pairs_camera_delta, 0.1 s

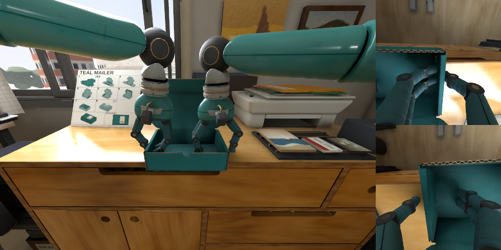R 80 67 369, 9 92 39, -100 8 3, 70, tips 0 -45 146, 12 43 147, -12 42 147. L -95 63 352, -14 91 40, -99 -14 -4, 4, tips 0 13 144, 12 -8 145, -12 -8 145. Base. Head 0 23. Camera 230, 0 -92 -39

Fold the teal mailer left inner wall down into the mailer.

R: position x=+0 y=-14 z=-9 rotation rx=-0.3 ry=+0.5 rz=-1.1 grip=+56 thumb thumb_x=+0 thumb_y=-22 thumb_z=+0 index index_x=+0 index_y=+43 index_z=-7 middle middle_x=+0 middle_y=+41 middle_z=-6 | L: position x=+2 y=+7 z=+3 rotation rx=+0.0 ry=+0.1 rz=-0.1 grip=-3 thumb thumb_x=+0 thumb_y=-25 thumb_z=-14 index index_x=+0 index_y=+16 index_z=-8 middle middle_x=+0 middle_y=+16 middle_z=-8 | head pan=-0.1 tilt=-0.2
